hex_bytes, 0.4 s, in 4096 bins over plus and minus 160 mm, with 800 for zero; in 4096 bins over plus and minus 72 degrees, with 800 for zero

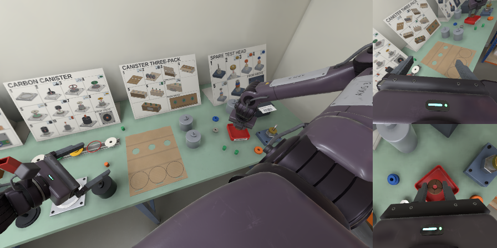R 278 596 496, 20 92 35, 87 0 -50, 39. L -286 415 209, 42 45 79, 74 34 -58, 110. Base. Camera 653, 0 76 65, 100 0 0

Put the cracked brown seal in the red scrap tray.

751825932800800800BD9800800800800800800000800800800
